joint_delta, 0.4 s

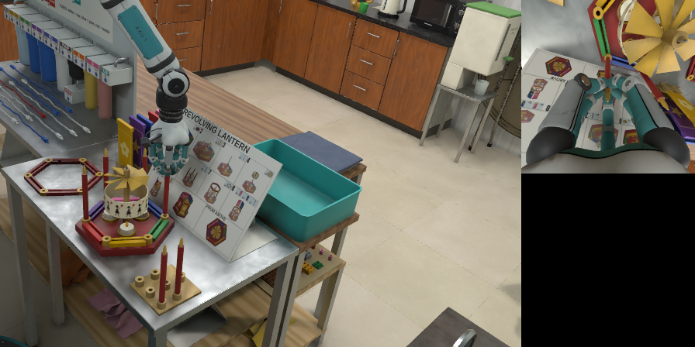R joints 29 47 98 0 35 -78, 543 -262 998, 0 0 -100, 65 76 0, 8, tips 0 -12 146, 11 -4 147, 7 9 146, -7 9 147, -12 -4 147. Torso joints 883. Base. Camera -258 -1159 1715, 70 51 -50, 65 -75 14

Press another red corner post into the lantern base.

R500512497500491500498t500518489i474508482m485481482r514478482l525507483
